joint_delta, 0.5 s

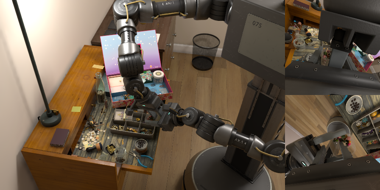R joints 89 41 -111 101 -59 25 -38, 438 -220 943, -34 39 -86, 8 -90 -43, 45. L joints 46 -1 -76 85 -25 -25 -115, 453 -253 938, 20 -86 -47, -91 -34 22, 61. Torso joints 817. Camera 1059 330 1848, -50 -53 -69, -73 69 0

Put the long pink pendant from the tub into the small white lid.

R504477503506474479580501 L476514504499545551471491
